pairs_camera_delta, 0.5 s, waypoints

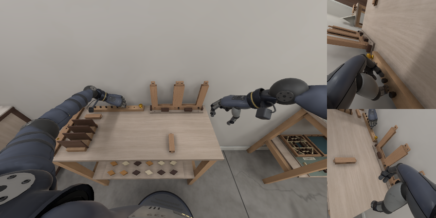R 257 39 489, 0 68 73, -71 -51 48, 56, tips 15 11 125, 23 82 126, 6 82 125, -10 40 66, -22 39 59. L -301 -20 807, 11 24 96, -97 -18 16, 10, tips 15 -29 124, 15 -65 126, 6 -43 74, -9 -40 66, -21 -39 59. Base. Head 12 47. Camera 617, 0 -68 -73

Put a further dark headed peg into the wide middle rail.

R: position x=+0 y=+1 z=+0 grip=+1 thumb thumb_x=+0 thumb_y=+0 thumb_z=+0 index index_x=+0 index_y=+0 index_z=+0 middle middle_x=+0 middle_y=+0 middle_z=+0 ring ring_x=+0 ring_y=+0 ring_z=+0 little little_x=+0 little_y=+0 little_z=-1 | L: position x=+0 y=+0 z=+0 rotation rx=+0.1 ry=-0.1 rz=+0.1 grip=-8 thumb thumb_x=+0 thumb_y=-4 thumb_z=+0 index index_x=+0 index_y=+6 index_z=+0 middle middle_x=+0 middle_y=+0 middle_z=+0 ring ring_x=+0 ring_y=+0 ring_z=+0 little little_x=+0 little_y=+0 little_z=-1 | base forward=+0 left=+0 turn_left=+0.0 | head pan=+0.1 tilt=+0.0
